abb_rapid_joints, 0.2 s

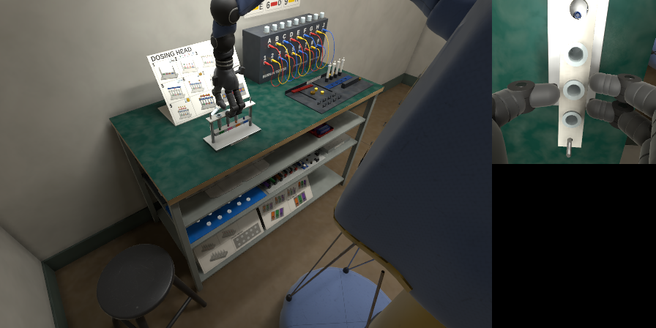R joints 114 14 -121 105 -61 15 3, 722 19 931, 1 -1 -100, -100 8 -1, 28, tips 0 -26 159, 15 24 160, -15 24 160. Torso joints 669. Base. Camera 26 554 1474, 54 -49 -68, -67 -74 -1
MoveAbsJ [113.7,14.3,-120.8,104.9,-61.4,15.2,2.8], vmax, fine, tool0;
g_MoveTo 27.9;
Set_thumb [0.0,-26.1,158.7];
Set_index [15.2,24.2,160.3];
Set_middle [-15.2,24.4,160.3];
Set_torso [668.7];
Set_base [0.0,0.0,0.0];

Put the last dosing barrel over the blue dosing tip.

MoveAbsJ [114.1,14.4,-120.6,105.0,-61.6,15.5,2.7], vmax, fine, tool0;
g_MoveTo 28.2;
Set_thumb [0.0,-26.6,158.8];
Set_index [15.2,25.0,160.2];
Set_middle [-15.2,24.5,160.3];
